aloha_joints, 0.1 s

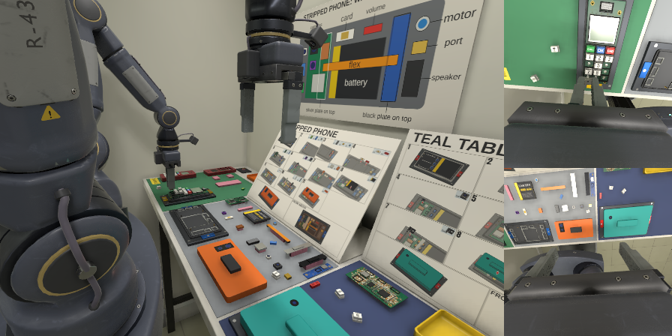R joints -20 1 7 100 -18 89 29, 339 -165 295, 0 0 -100, 0 -100 0, 110. L joints 2 6 -20 132 -28 38 -1, 285 322 53, 0 0 -100, 0 -100 0, 12. Torso joints 458. Base. Camera 114 -512 348, 48 83 -28, 87 -50 3
[0.039, 0.097, -0.355, 2.309, -0.486, 0.664, -0.017, 0.10, -0.352, 0.014, 0.117, 1.742, -0.312, 1.551, 0.502, 1.00, 0.458, 0.000, 0.000, 0.000]

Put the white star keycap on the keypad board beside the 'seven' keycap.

[0.043, 0.107, -0.356, 2.308, -0.485, 0.653, -0.020, 0.08, -0.352, 0.015, 0.117, 1.741, -0.312, 1.551, 0.502, 1.00, 0.458, 0.000, 0.000, -0.001]
